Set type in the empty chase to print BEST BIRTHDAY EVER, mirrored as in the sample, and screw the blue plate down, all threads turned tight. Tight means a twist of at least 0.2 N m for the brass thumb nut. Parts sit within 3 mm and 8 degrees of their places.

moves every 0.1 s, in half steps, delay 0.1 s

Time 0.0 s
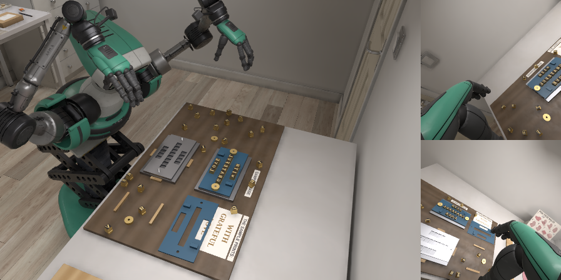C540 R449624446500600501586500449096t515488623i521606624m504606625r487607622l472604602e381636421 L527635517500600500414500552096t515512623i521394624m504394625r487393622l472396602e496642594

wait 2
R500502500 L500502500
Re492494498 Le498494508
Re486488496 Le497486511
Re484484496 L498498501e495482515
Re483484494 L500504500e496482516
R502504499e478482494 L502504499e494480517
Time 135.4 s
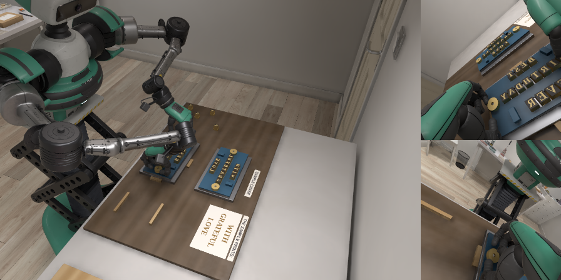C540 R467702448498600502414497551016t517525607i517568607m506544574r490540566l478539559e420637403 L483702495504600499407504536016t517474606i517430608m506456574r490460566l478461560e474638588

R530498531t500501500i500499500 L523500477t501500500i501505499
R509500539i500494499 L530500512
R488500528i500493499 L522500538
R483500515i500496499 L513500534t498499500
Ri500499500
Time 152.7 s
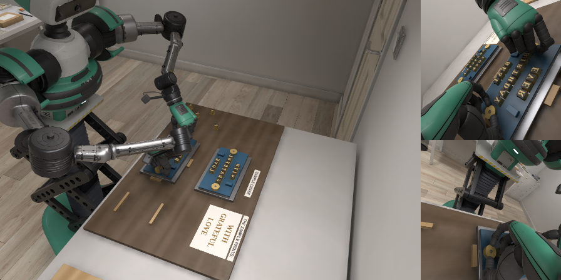C540 R469702450499600503436497577010t515529607i520563608m506545563r490543556l478542551e415638399 L485701492501600497433503574010t521470606i519436608m506455563r490457556l478458551e470634596

R498504497500528500500
R499504498500526500500
R499504498500518500500
hold
R500500500500500500500 L500500500500500500500
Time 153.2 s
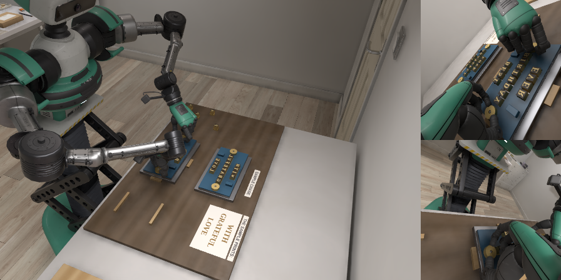C540 R469702450500600503452497587010t516529607i521563608m506545563r490543556l478542551e411638396 L485701492502600497433503574010t521470606i519436608m506455563r490457556l478458551e470634596

hold
hold
hold
hold
R500500500500492500500t508518490i501482489
R500498500500480500500t505508496i500492496
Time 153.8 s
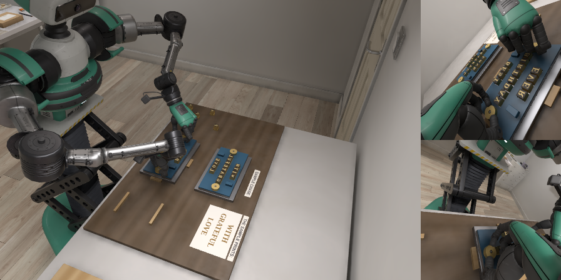C540 R469702450500600503451497587010t516529607i521563608m506545563r490543556l478542551e411638396 L485701492501600497432503573010t521470606i519436608m506455563r490457556l478458551e470634595

R500500500500460500500t499500500i501500500
R502500499500444500500t499499500i501501500
R501502497498436501500t498498500i501502500e544494539
R501502497498432501500t499497500 Lt494483490i503519487
R502500499498432501500t499495501i501502499
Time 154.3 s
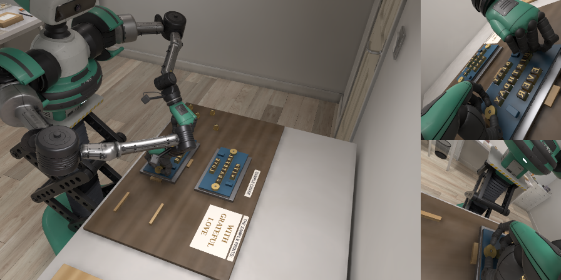C540 R469702450498600503421497561012t517528607i520566609m506545563r490543556l478542551e419638403 L485701492501600497432503573010t521470606i519436608m506455563r490457556l478458551e470634595

R501500502498438501500t500495500i498506499m500499505r500500503l500498504
R501500502498460501500t500497499i498507499m500499506r500499504l500499503e519490521
Ri497504500m500500506r500498507l501498506
Ri498500500m500500506r500499504l501500503
Rm500500505r500501503l500500503
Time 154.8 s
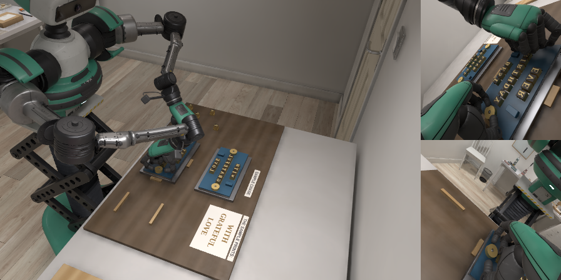C540 R469702450497600501403497522020t516523607i519573608m506544568r490541560l478540554e426637410 L485701492501600497432503573010t520470606i518436608m506455563r489457556l478458551e470635595

Rt501503500i499497500m500499504r500499504l500499503
Rt501505500i500495500
Ri500495500m500500501l501499502
Ri500495500
Ri500499500
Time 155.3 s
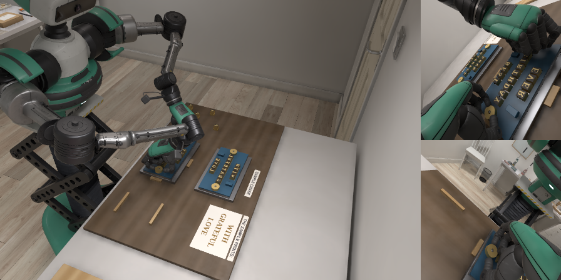C540 R469702450497600501403497523014t517527606i517568608m506543574r490540566l478539559e426637410 L485701492501600497432503573010t520470606i518436608m506455563r489457556l478458551e470635595

R500500500t500501500
Rt500502500
Rt500503500
Rt500503500
Rt500503500
Rt500501499i500496498
Rt501508496i502489495m500500498r500500498l500501498
Rt502515492i504482491m500500497r500500497l501500497
Rt502517491i504481490m500500497l501500497
R500498500500502500500t502518491i503481490m500500497r500500497l501500497
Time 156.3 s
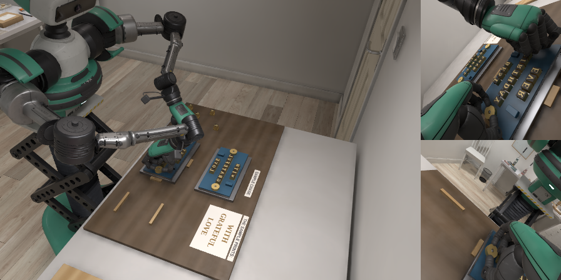C540 R469702450497600501403497523009t518531606i518566608m506544572r490540565l479539558e426637410 L485701492501600497432503573010t520470606i518436608m506455563r490457556l478458551e470635595

R501500497500514500500t501519490m500500497r500500497 Lt493483490i503520487
R500500496500526500500m500500497l500500498
R500500496500530500500m500500497r500500497l500500498
R500500496500532500500
R499500498500534500500t503518490i496481489m500500497r500501497l500501498
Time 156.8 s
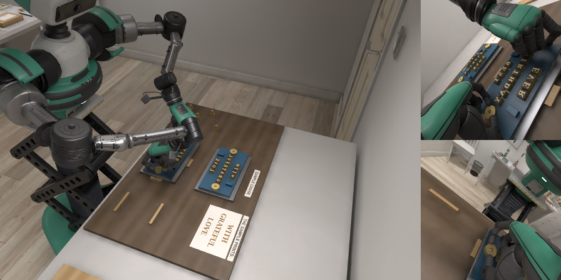C540 R470702450497600501407497537008t517532607i525565608m506544568r490540561l479539554e424637408 L485701492501600497432503573010t519470606i520436608m506455563r490457556l478458551e470635596

R499500498500534500500
R500500500500532500500t506518489m500500497r500501498l500501498e483498482
R502500503502532499500
R501500502500496500500t510519489m500501498r500501499l500501499 L501500502500500500500
hold
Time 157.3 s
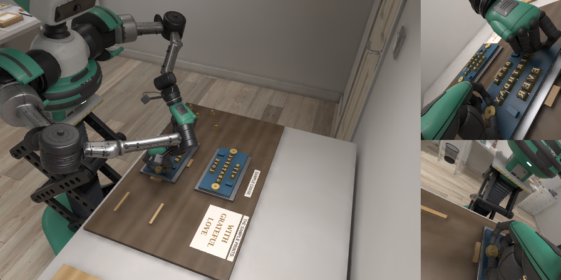C540 R469702449498600502422497562007t512532606i523565608m506544564r490541557l478541552e419638403 L485701492502600497432503573010t518470607i520436608m506455563r490457556l478458551e470635596

hold
Rt510519489r499501499
hold
Rt508516492i498484491r500501499 Lt498486493i501516490
Rt503506497i499493497r501500500 Lt498494497i500507497
Rt500499500i501500500 Lt500501500i499500500
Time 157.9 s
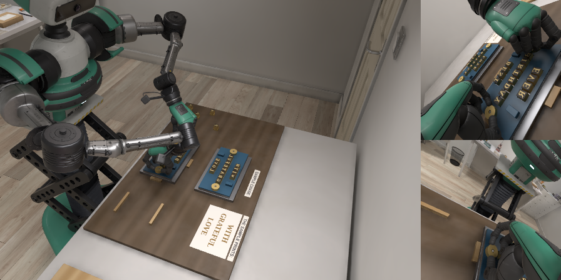C540 R469702449497600501417497556008t514531606i522565609m506545563r490542556l478541551e421638404 L485701492502600498431503572010t518470607i521436608m506455563r489457556l478458551e470635595

Rt500499500i502501500 Li499499500
Rt499498500i501502500 Lt500502500i500498500
Rt500497501i501503500 Lt499503501i500498500
Rt500494502i500505500m500500501r500499501l500500501 Lt498506500i499494500m500500501r500500501l500500501
Rt501494500i497505499m500499505r499499504l500499504 Lt499506500i499493499m500501505r500502503l501502503
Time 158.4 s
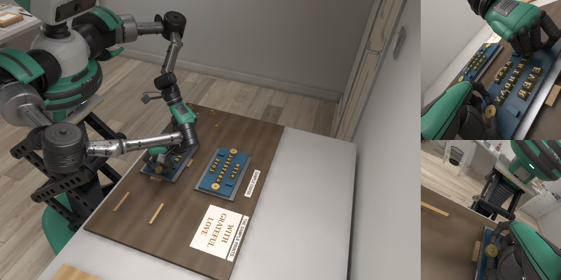C540 R469702450498600501418497557012t513529606i522568609m506545563r491542556l478541551e421638404 L485701492502600498432503573013t518472607i520434609m506455563r490457556l478458551e470635596

Rt502495499i496502499m500500506l500499503 Lt499503499i497496499m500501506r501503504l501502506
Rt503498499i496500499m500500506r499499507l501498505 Lm500500506r500501504l500501503
R500496500i497499500m500500506l500500503 L500498500m500500506r500500503l501502503
R500484500m500499505r500500504l500500503 L499484498m500500505r500500502l501502503
R499466498m500499504r500500502l500500502 L500466500m500501504r500500502
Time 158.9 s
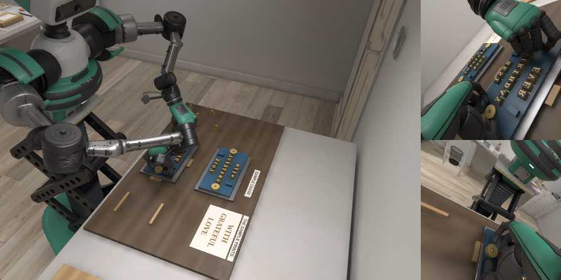C540 R469702449498600501418497557020t516523606i518571608m506544570r490540563l478540557e421638404 L485702492502600498432503573020t517477606i517428608m506456570r490459561l478460556e470635596

R494450490500504500500r500500502 L503450510r500500502l500500502
R489444477500510500500 L507446524m500500501r500500502
R479456457500518500500l501500501 L515458545r500500502l500499501
R470472434500526500500e441484451 L522476568r500500502
R459480408499536498500e416484440 L533480595501500502500
